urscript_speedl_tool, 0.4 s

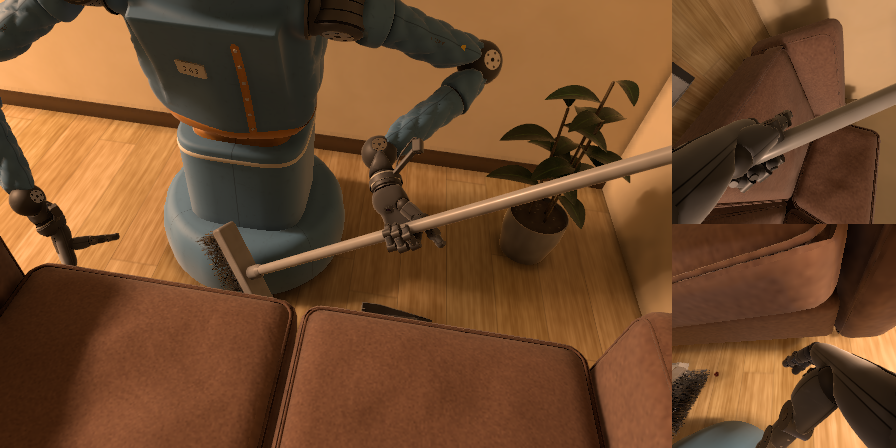R -493 1002 784, 78 55 29, -20 66 -72, 96, tips 17 -13 122, 29 106 123, 6 107 125, -18 107 121. L 159 677 589, -21 -22 -95, -56 -77 30, 0, tips 67 -95 79, 24 -40 78, 6 -37 68, -13 -37 59. Camera 1296, 5 73 68, 100 -6 0

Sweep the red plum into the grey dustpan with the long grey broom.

speedl(in_tool([0.000, 0.000, 0.000, 0.00, 0.00, 0.00]), a=5) # right
rq_move(0) # right
set_thumb([0.000, 0.000, 0.000]) # right
set_index([0.000, 0.000, 0.000]) # right
set_middle([0.000, 0.000, 0.000]) # right
set_ring([0.000, 0.000, 0.000]) # right
speedl(in_tool([-0.183, 0.147, 0.016, 0.08, 0.02, 0.39]), a=5) # left
rq_move(255) # left
set_thumb([0.000, 0.000, 0.000]) # left
set_index([0.000, 0.000, 0.000]) # left
set_middle([0.000, 0.000, 0.000]) # left
set_ring([0.000, 0.000, 0.000]) # left
